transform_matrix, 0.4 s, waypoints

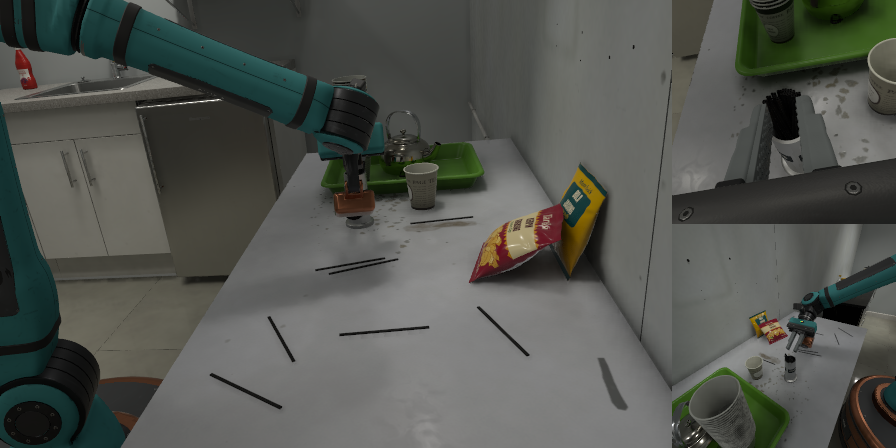R 414 496 149, -36 80 -48, 91 41 0, 20. Camera 857 -414 431, -44 81 -38, 89 44 -11
matrix: -0.197 0.912 -0.359 0.414 0.442 0.410 0.798 0.496 0.875 -0.001 -0.484 0.149; gripper: 0.020

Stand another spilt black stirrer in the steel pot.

matrix: -0.282 0.900 -0.333 0.414 0.530 0.435 0.728 0.474 0.800 0.029 -0.600 0.159; gripper: 0.028
